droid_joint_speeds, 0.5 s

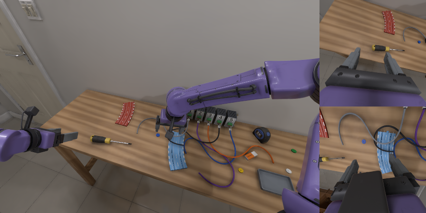R joints 142 33 35 116 -53 -57 93, 496 -164 931, 24 4 -97, -31 -94 -12, 92. L joints 93 77 87 119 63 54 4, 561 251 963, 62 -34 -71, -48 -88 0, 70. Torso joints 693. Base. Camera 131 -22 1416, 72 -20 -67, -27 -96 0

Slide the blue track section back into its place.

[-0.07, -0.05, 0.06, -0.19, -0.04, 0.05, -0.03, 0.02, 0.00, 0.00, 0.00, 0.00, 0.00, 0.00, 0.00, 0.25, -0.001, 0.000, 0.000, 0.000]
